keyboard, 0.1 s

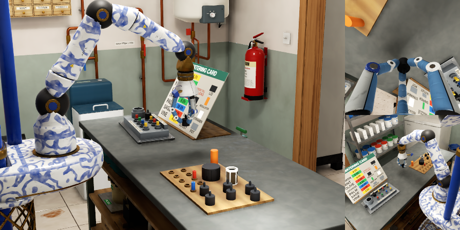R 43 480 1781, 0 100 0, -57 0 82, 22, tips 0 -16 146, 17 11 146, -19 11 146. Base. Camera 620, 0 25 97, 100 2 0

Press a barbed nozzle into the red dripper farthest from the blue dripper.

> a14 f1 w24 x15
